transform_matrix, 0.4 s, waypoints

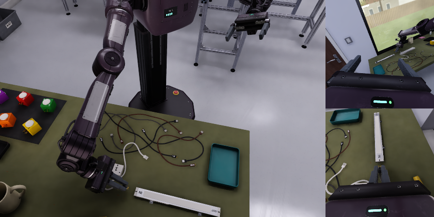R 604 -520 41, 49 50 -72, 71 -70 -1, 9. L 453 80 337, 50 -86 -7, -81 -44 -39, 110. Camera 903 -545 822, -52 32 -79, 52 85 0
right matrix: 0.510 0.710 0.486 0.604 0.507 -0.705 0.496 -0.520 0.695 -0.006 -0.719 0.041; gripper: 0.009
left matrix: -0.309 -0.809 0.500 0.453 -0.256 -0.435 -0.863 0.080 0.916 -0.395 -0.072 0.337; gripper: 0.110

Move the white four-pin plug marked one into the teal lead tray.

right matrix: 0.509 0.711 0.486 0.604 0.507 -0.703 0.499 -0.521 0.696 -0.008 -0.718 0.048; gripper: 0.000
left matrix: -0.311 -0.808 0.499 0.452 -0.255 -0.435 -0.863 0.080 0.915 -0.396 -0.071 0.337
